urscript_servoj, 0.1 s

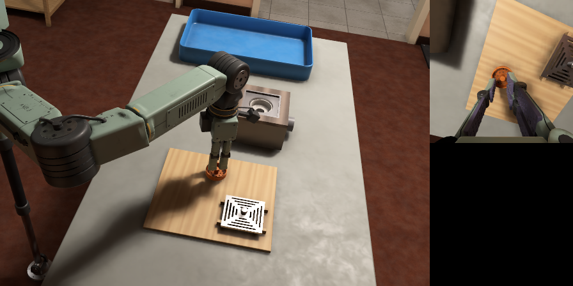R joints 47 104 -85 103 -76 91 36, 719 54 60, 2 0 -100, 36 -93 0, 21. Torso joints 577. Base. Camera 770 -752 834, -6 74 -67, 98 17 10
servoj([0.8153, 1.8093, -1.4775, 1.7961, -1.3301, 1.5947, 0.6279])
rq_move(209)
set_torso([0.577])
set_base([0.000, 0.000, 0.0000])

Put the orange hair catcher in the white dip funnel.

servoj([0.8013, 1.7905, -1.5097, 1.7847, -1.3476, 1.5850, 0.6227])
